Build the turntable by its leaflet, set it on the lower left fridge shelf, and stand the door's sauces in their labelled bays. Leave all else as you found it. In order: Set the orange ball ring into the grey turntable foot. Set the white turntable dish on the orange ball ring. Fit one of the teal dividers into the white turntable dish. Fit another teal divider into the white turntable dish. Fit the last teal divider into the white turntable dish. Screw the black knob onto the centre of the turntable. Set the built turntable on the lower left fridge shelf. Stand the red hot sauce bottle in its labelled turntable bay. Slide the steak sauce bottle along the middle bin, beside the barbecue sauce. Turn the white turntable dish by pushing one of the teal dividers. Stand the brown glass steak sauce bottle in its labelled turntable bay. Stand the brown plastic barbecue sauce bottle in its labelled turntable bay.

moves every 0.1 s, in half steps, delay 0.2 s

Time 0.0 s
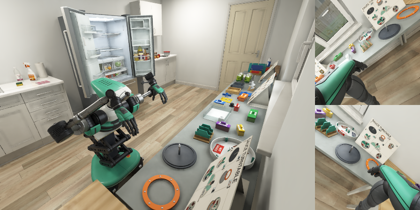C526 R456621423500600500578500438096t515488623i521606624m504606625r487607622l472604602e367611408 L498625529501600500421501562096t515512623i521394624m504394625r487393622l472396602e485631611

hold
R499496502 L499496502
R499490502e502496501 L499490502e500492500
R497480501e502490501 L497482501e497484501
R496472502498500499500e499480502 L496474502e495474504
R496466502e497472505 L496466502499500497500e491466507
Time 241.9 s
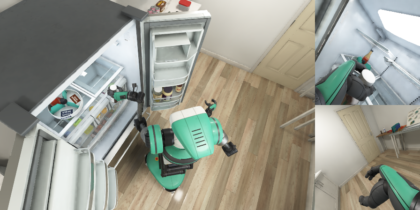C561 R640846460485543589599500516054t515512624i524581625m507582625r490540566l479539560e657825336 L426743421437521575577511562022t515474623i524439624m506435624r490456556l478459551e474821386

L407486437500494500500e462488487
L411482432e458480492
L412474428500496497500e453466495
L414470425499494494500e448456497
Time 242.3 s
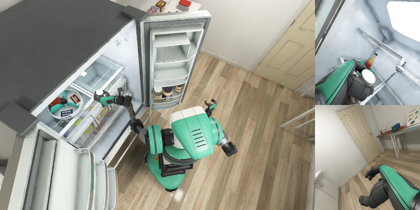C561 R640846460485543589599500516054t515512624i524581625m507582625r490540566l479539560e657825336 L404744411434521572575510565022t515474623i524439624m506435624r490456556l478459551e467821381

L417466422499494492500e444446496
L419466422498494490500e441440493
L419464422496494492500e442440486
L420466424498494493500e444442480
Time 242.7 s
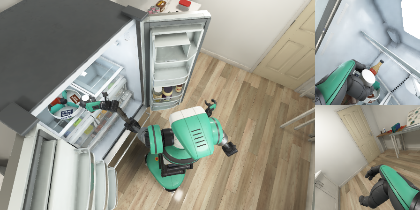C561 R640846460486543589599500516054t515512624i524581625m507582625r490540566l479539560e657825336 L385739396433524570573507567022t515474623i524439624m506435624r490456556l478459551e457812380

L423466430499494494500e451442478
L430472438499496494500e456448475
L447476451499496494500t499475492m499511495
L465484467
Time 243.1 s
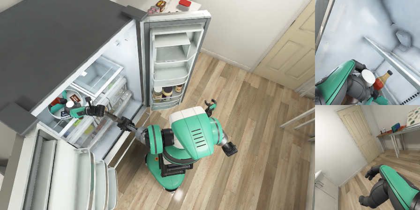C561 R640846460486543589599500516054t515512624i524581625m507582625r490540566l479539560e657825336 L367733381432530567571504570022t515474623i524439624m506435624r490456556l478459551e445800377

L483488483
L495492493
hold
hold
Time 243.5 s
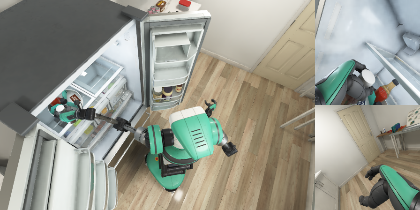C561 R640846460486543589599500516054t515512624i524581625m507582625r490540566l479539560e657825336 L358730373432531566570502571022t514474623i524440624m505435624r490456556l478459551e440793373

hold
L481496523501500498500
L461496545
L448498561503498500500
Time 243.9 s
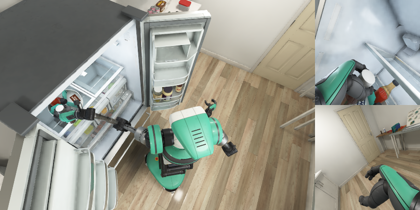C561 R640846460486543589599500516054t515512624i524581625m507582625r490540566l479539560e657825336 L357730373432531566570502571022t514474623i524439624m505435624r490456556l478459551e440793373

L444502563503498500500
L446510560501500498500
L454516550
L461526538500500497500
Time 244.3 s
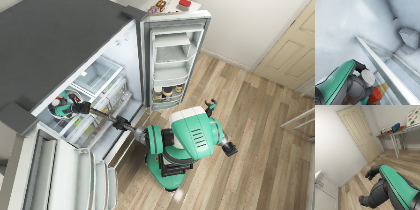C561 R640846460486543589599500516054t515512624i524581625m507582625r490540566l479539560e657825336 L347730385432531566570501572022t514474623i524440624m505435624r490456556l478459551e440790374

L470532527497500497500
L479538516
L491538508498500499500e505526494
L497528503
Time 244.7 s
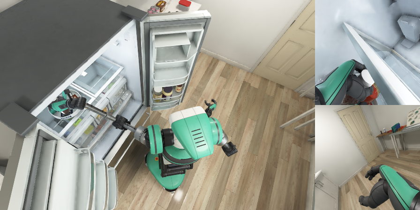C561 R640846460486543589599500516054t515512624i524581625m507582625r490540566l479539560e657825336 L339736394433533566570500571022t514474623i524440624m505435624r490456556l478459551e440789375

L501514498
L504506498
R503500500
hold
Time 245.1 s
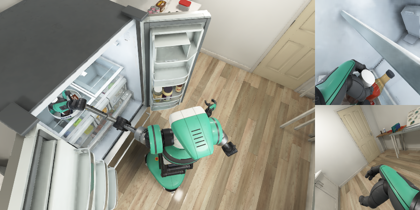C561 R640846460486543589599500516054t515512624i524581625m507582625r490540566l479539560e657825336 L337743396433534566570500571022t514474623i524440624m505435624r490456556l478459551e441793374

L500500500
hold
hold
hold
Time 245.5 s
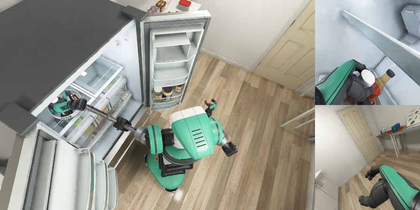C561 R640846460486543589599500516054t515512624i524581625m507582625r490540566l479539560e657825336 L337743396433534566570500571022t514474623i524440624m505435624r490456556l478459551e441794374

hold
hold
hold
Lt501479494i499507498m500509496
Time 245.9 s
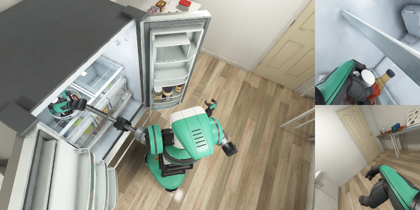C561 R640846460486543589599500516054t515512624i524581625m507582625r490540566l479539560e657825336 L337743396433534566570500571022t514474623i524440624m505435624r490456556l478459551e441794374

Lt500492498i500503499m500504498
Lt500501500i500499500m500499500r500500501
Lt500501500i500499500r500499500
Lt500501500i500498500m500498500r500499500
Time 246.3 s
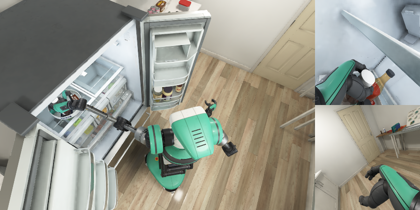C561 R640846460486543589599500516054t515512624i524581625m507582625r490540566l479539560e657825336 L337743396433534566570500571023t514475623i524439624m506435624r490456556l478459551e441794374

Lt500501500i500498500m500498500
Lt500504500i500494500m500495500r500501501l500500501
Lt500511500i500485501m500489501r500501503
Lt501515500i500483501m500487501r500504504l501502505
